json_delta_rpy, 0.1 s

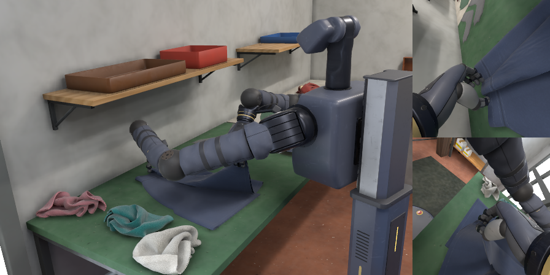R 273 186 140, -1 0 -100, -34 94 0, 0, tips 17 44 122, 22 58 126, 5 57 125, -13 51 122, -28 53 109. L 678 305 37, 23 11 -97, -39 92 1, 41, tips 15 -19 125, 21 -75 125, 4 -75 125, -12 -75 122, -28 -77 109. Base. Camera -634 1005 647, 76 -56 -32, -61 -79 -5

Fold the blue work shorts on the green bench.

{"left": {"position": {"x": 0.6, "y": 1.4, "z": 0.2}, "grip": 0.47}}
